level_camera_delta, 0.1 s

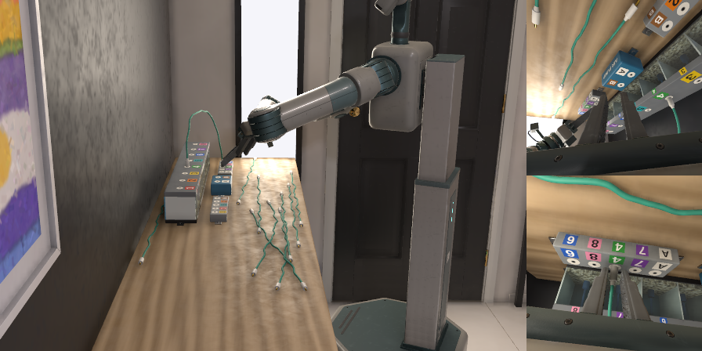R -162 772 2767, -71 70 -1, 1 0 -100, 22. L -76 645 2445, -39 77 50, -79 0 -61, 22. Base. Camera 827, 0 29 96, 100 -1 0

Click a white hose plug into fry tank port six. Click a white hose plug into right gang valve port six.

R516486500500499499500 L501519498482511488500 B500500500
